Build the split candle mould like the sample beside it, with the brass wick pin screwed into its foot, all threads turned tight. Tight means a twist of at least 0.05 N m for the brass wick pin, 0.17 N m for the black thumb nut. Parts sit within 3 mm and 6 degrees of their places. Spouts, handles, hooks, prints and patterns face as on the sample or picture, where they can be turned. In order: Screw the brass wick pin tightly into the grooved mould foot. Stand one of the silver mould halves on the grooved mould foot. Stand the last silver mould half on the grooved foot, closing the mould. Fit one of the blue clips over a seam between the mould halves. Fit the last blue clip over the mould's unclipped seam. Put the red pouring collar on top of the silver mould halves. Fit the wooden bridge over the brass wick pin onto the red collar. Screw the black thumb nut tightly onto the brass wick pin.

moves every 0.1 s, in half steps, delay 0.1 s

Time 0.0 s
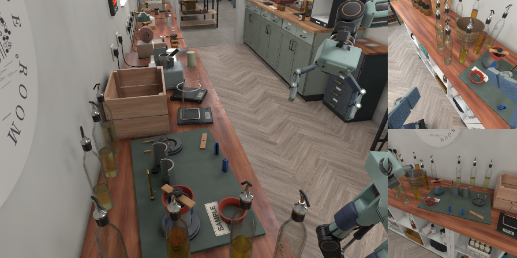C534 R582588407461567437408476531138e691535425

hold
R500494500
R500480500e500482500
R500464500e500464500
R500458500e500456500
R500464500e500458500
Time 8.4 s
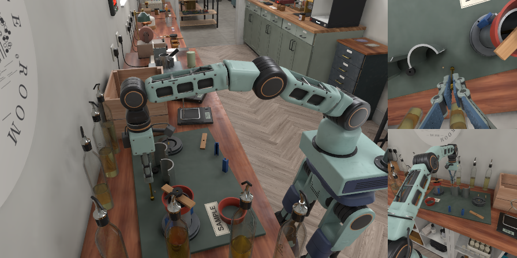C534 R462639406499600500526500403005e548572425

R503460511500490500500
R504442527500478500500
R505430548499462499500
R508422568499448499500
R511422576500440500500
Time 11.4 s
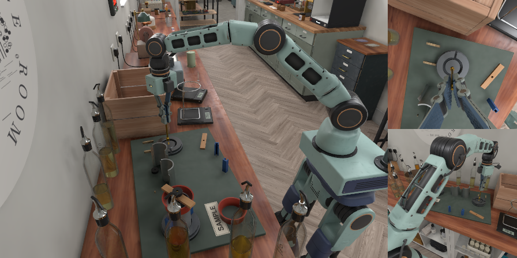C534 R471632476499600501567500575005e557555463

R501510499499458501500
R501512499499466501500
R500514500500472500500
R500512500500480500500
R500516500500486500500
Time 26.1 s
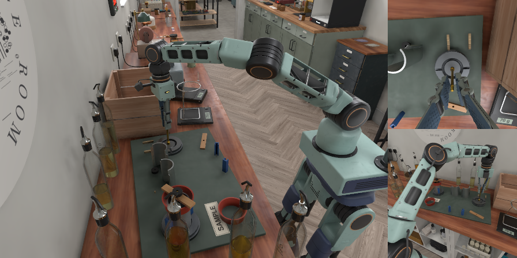C534 R471636476499600500438500579015e550563440

R500500500500388500500
R500500500500386500500e506492511
R499500501499388501500
R500500500499388501500
R500500500500386500500
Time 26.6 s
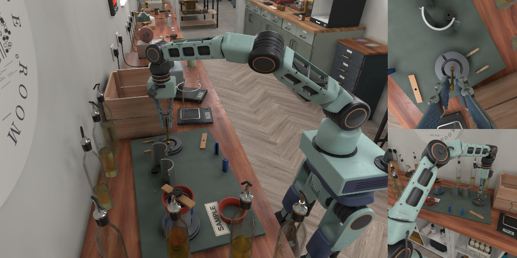C534 R471636476499600500401499484015e552560444

R500500500500388500500
R500500500500388500500
R500498500500388500500
R500500500500388500500
R500500500499386501500
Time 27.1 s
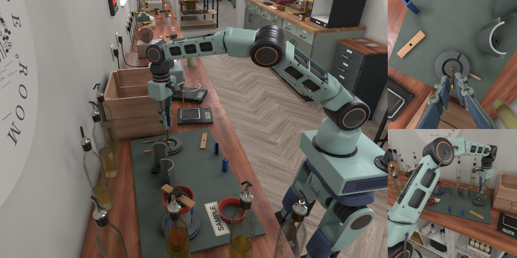C534 R471636476499600500465500406015e553558449

R501500501499386501500
R501500501500386500500e503498514
R500500500500388500500
R499500499500386500500
R500500500500390500500
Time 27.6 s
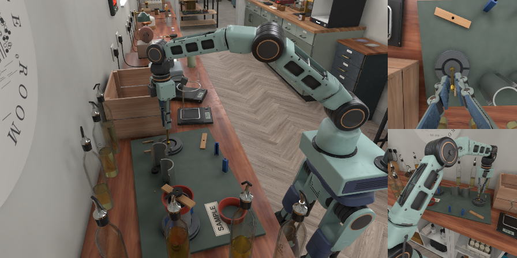C534 R471636476499600500565501424015e555557454

R500500500500402500500
R500500500500420500500
R500500500500452500500
hold
hold
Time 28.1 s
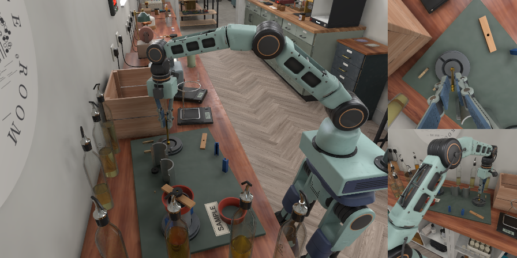C534 R471636476500600500596501473015e555556457

R500500500500500500500
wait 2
R500500500500504500485
R500500500500510500500
R500500500500530500500
R499500499500554500500
R499500499500582500500
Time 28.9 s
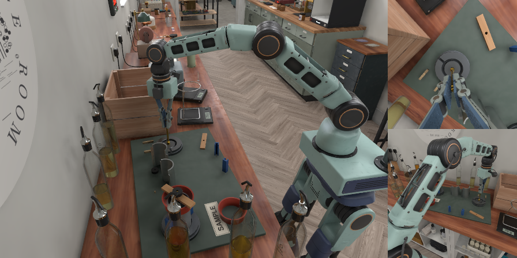C534 R471637476500600500591500458005e555556456

R499500499500602500500
R499500499500612500500
R497500500500612500500
R497500500501612499500e494508475
R497500500501614499500
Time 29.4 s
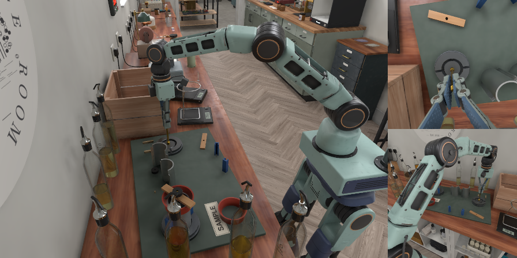C534 R471637476499600500516500401005e554557451

R497500500500612500500
R499500501501614501500
R499500501501614501500
R499500501500616500500
R499500501501614499500
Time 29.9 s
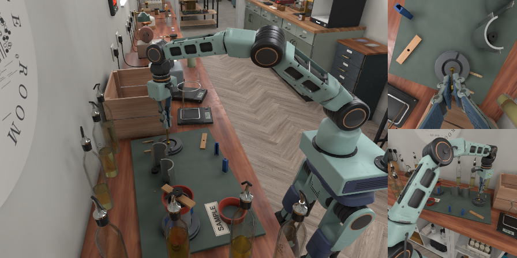C534 R471636476499600500422499438005e553559446

R499500501501614499500e490514476
R499500501501614499500
R499500501503612500500
R499500501503614500500
R499500501501614501500
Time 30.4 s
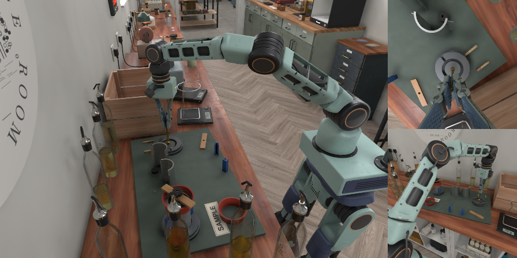C534 R471636476499600500413500549005e551562441

R500500503500614500500
R500500500500614500500e492518480
R500500500501614499500
R500500500501610499500
R500500500501600499500
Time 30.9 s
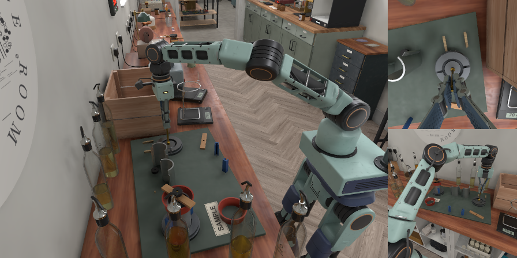C534 R471636476499600499500501600005e549566437

R500500500501580499500
R500500500500548500500
R500500500500518500500
hold
hold
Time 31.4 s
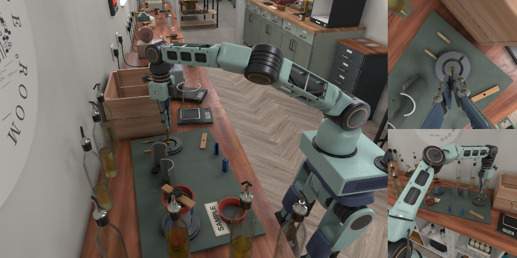C534 R471636476499600499537501593005e548568436

R500500500500500500518
hold
hold
hold
R500500500500496500500
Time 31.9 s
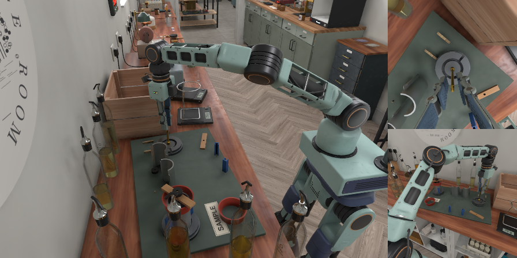C534 R471636476499600499538501593024e548568436

R500500500500474500500
R500500500500450500500
R500500500500426500500
R500500500500408500500
R501502501500400500500
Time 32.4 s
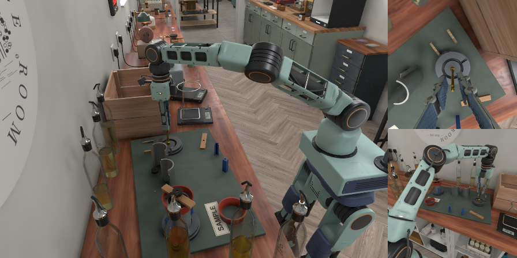C534 R471636476499600500495500600024e549566438

R501504501499398501500e506490506
R500514500499400501500
R499524499500400500500
R500530500500398500500
R501534501500400500500
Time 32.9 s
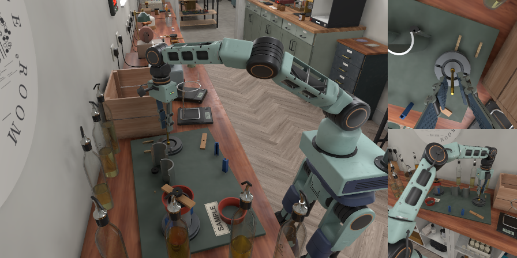C534 R471641476499600500411500545024e550564440

R500538500499400501500
R500542500499400501500
R500542500500398500500
R500538500500398500500
R500534500500398500500
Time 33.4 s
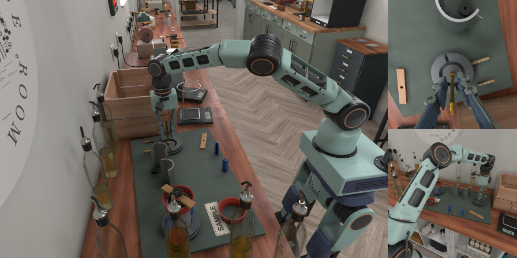C534 R471651476499600500407500463024e550563445

R500528500499400501500
R500516500499410501500
R500508500500428500500
R500504500500458500500
hold
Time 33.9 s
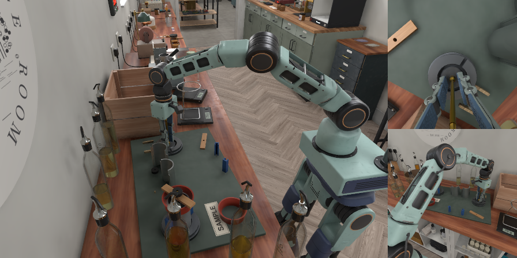C534 R471656476499600500462500408024e550563449

hold
hold
hold
R500498500500500500476
hold
R500500500
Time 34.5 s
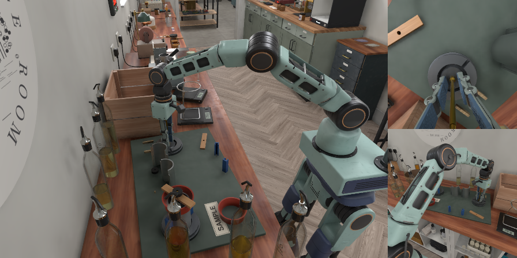C534 R471656476499600500464500407012e550563449

hold
hold
hold
R500500500500504500500
R500502500500526500500e497504486
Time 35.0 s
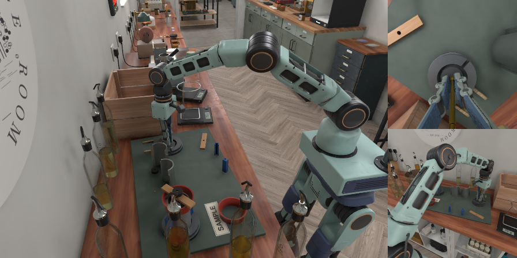C534 R471656476499600500463500407011e550563449

R500502500500552500500
R500502500501576499500
R500502500501594499500
R500504500501600501500
R500504500501602501500
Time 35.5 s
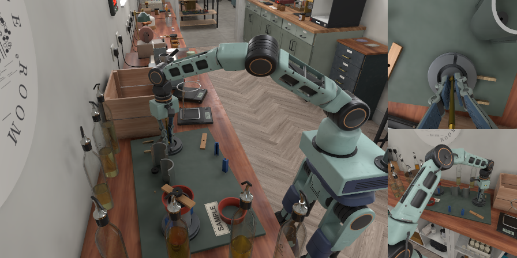C534 R471656476499600500411499454012e549564444

R500504500500602500500
R499504501499604499500
R500502500500604500500
R499502499501600499500
R499502499501600499500e492520477
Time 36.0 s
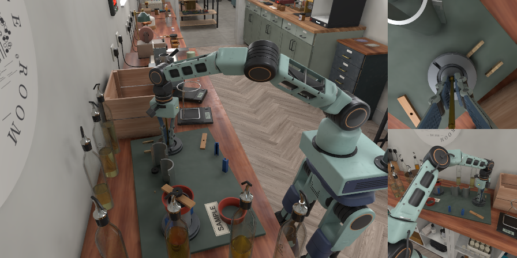C534 R471656476499600500411499545012e547567439

R499502501500602500500
R499502501500602500500
R499502501500602500500
R499502501501602501500
R500502500503600500500
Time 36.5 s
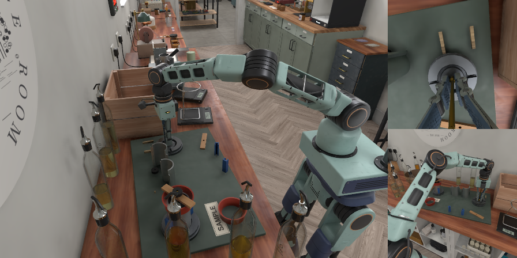C534 R470656476499600500485500599012e546571435

R500502500501590499500e493520482
R499502501500574500500
R499502501500544500500
hold
hold
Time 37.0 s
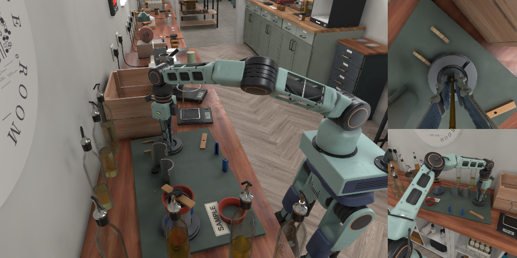C534 R470656476499600500537501593012e545574432

hold
R500502500500500500540
R500502500500500500540
R500500500500500500540
R501498499500500500540
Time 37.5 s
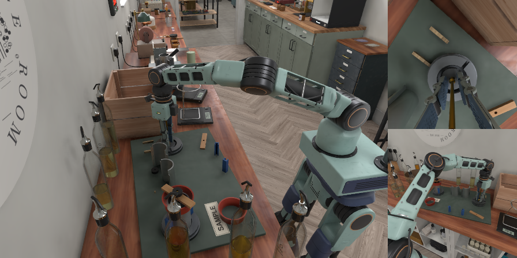C534 R470656476499600500537501593042e545574432

R500498500500500500540
R500502500500500500540
R500502500500500500540
R500500500500500500531
hold
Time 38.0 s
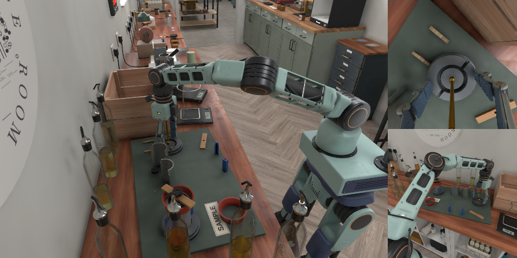C534 R471656476499600500537501593107e545574432

hold
hold
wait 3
R499490499
R499476499
R500458500
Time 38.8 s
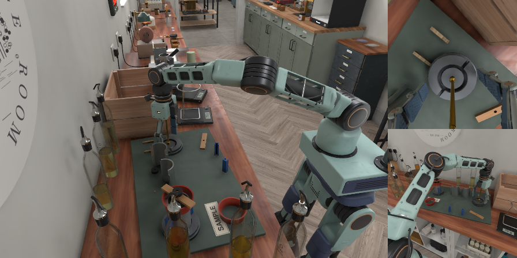C534 R470654476499600500537501593109e545573432

R501442501
R500432500
R500430500
R500432500
R500430503
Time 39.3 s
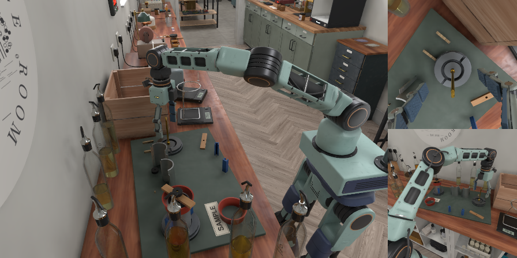C534 R471637476499600500537501593109e548568435

R500430500
R500430497500498500500
R499438487501484507500
R499454473503462514500e533462468
R500478460504446518500
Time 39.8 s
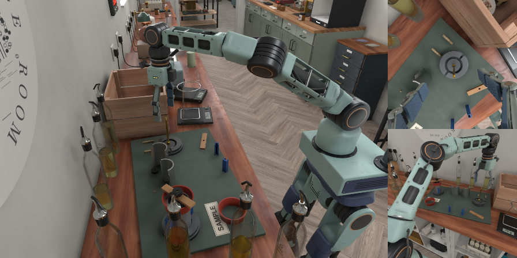C534 R471619473492600500519501598109e553561435

R499500456504440521500
R499516456500438523500
R499524456497440523500
R497530455494440523500
R497538455493438521500
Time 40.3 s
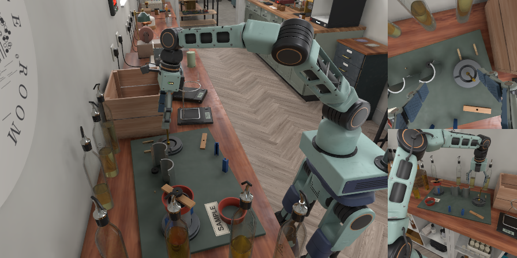C534 R470624462475596491468501595109e565549429

R500542458491440520500
R499546459489444517500
R500542463487450516500
R499536470489458511500
R500524477491468508500
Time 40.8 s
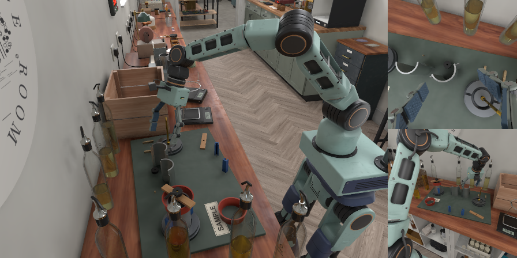C534 R470635451470590469427500569109e565547436

R500518483494478506500
R501510490496488504500
R501504496
hold
hold
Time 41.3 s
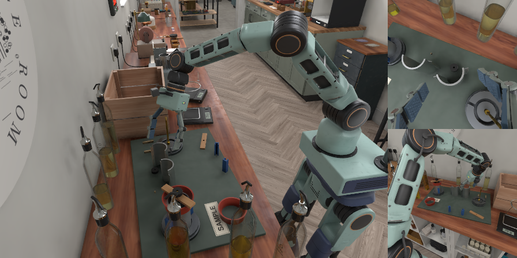C534 R470638449471588463420499560109e564548439

R497510497
R494524491e486514491
R490538487500498497500
R489546483
R489546483500500500500
R490540484
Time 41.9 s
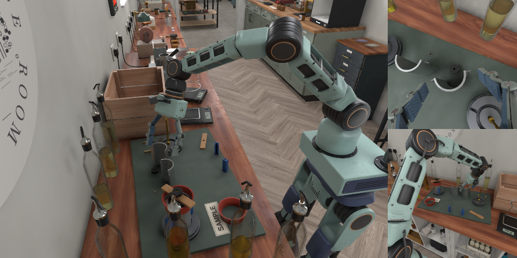C534 R468646446472589463420500559109e559553437

R493532487
R493522490
hold
hold
hold
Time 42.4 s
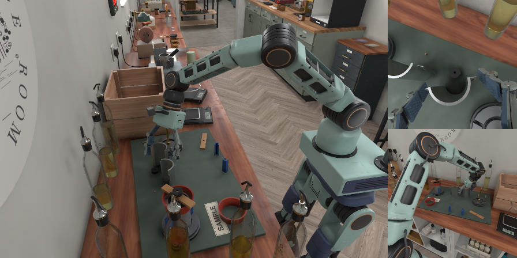C534 R466653443472589463420500560109e557555436

hold
R500500500500500500460
R500502500500500500460
R500500500500500500460
R500500500500500500460
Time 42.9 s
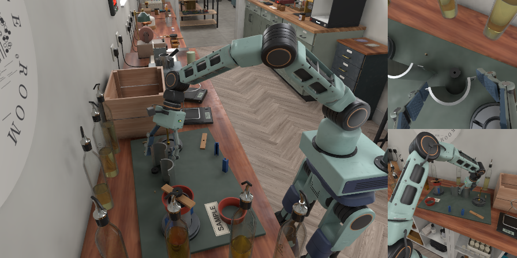C534 R466653443472589463420500560093e557555436

R500500500500500500460
R500500500500500500490
R500498500500500500490
R501486501500500500490
R501468504500502500500
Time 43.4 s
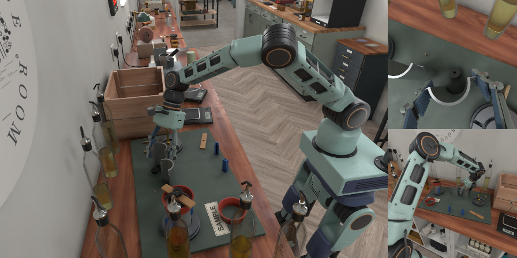C534 R466652443472589463420500560084e558554436

R503446514501508501500
R504428524501514501500
R507414538500522500500
R508406551499530499500
R511402557500532500500e541466499
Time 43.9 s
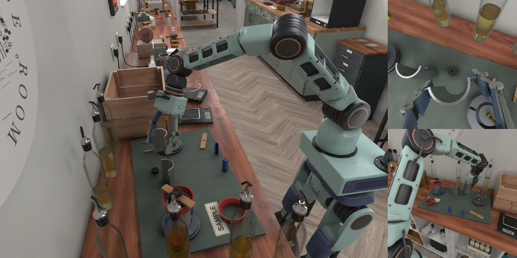C534 R468635450467588467429499570084e566546437

R511404554500532500500
R510404555500534500500
R510412561500536500500
R514454574500542500500
R514510576500544500500
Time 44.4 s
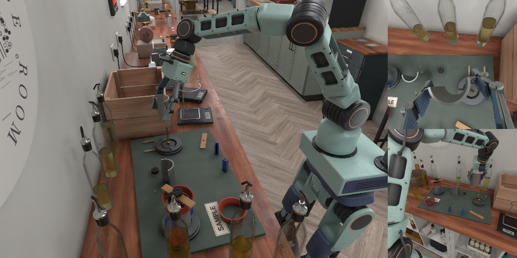C534 R472610468457588481459500591084e576539437

R508564554500530500500
R504596524501514499500
R500604508
R501598504501504499500e470522493
R501578504e475520494
